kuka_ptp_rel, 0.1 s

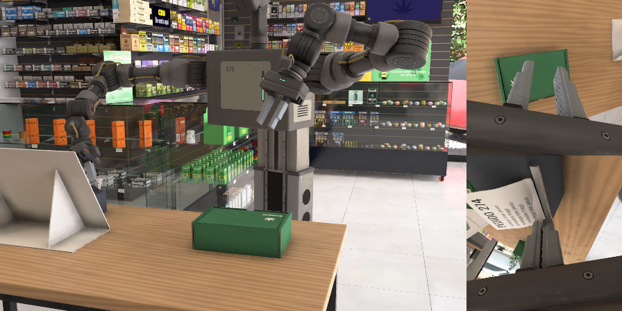R joints 93 66 -122 97 -28 25 6, 516 -357 106, 20 64 -75, -79 -34 -51, 0. L joints 117 66 -92 128 -76 3 -20, 498 342 346, 48 -22 -85, 2 -96 27, 26. Torso joints 782. Base. Camera 1533 1051 494, -77 -61 -18, -62 79 -1

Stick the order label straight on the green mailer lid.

R: GRIP(0.2)
L: PTP_REL {A1 0.01, A2 0.05, A3 0.02, A4 0.17, A5 -0.02, A6 -0.02, A7 0.10}
